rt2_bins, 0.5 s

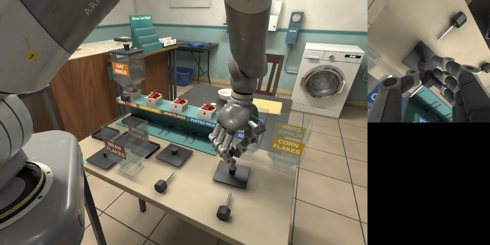R 574 112 119, -1 2 -100, -99 11 1, 14, tips 0 -19 175, 30 14 176, 0 18 178, -30 22 179. Base. Camera 224 -300 512, 35 80 -48, 91 -40 0

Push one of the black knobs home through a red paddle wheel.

0 84 199 156 130 131 112 255 128 130 128 128 127 127 128 128 128 128 127 128 128 128 128
